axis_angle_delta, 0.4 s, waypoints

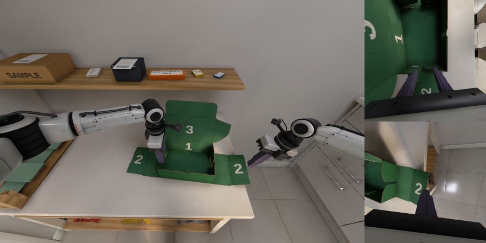R 452 -312 823, 4 32 -95, -9 -94 -32, 0. L 487 93 846, 2 -1 -100, -100 3 -2, 52. Base. Head 0 44. Camera 148 -1 1376, 72 0 -69, 0 -100 0

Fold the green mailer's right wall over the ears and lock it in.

right position: 0.1 -0.9 -4.6; rotation: -0.97 0.23 0.02 3.8; gripper: 0.5
left position: -0.3 0.5 -2.1; rotation: 0.56 0.82 0.06 1.3; gripper: 5.5
base: 0.0 0.0 0.0
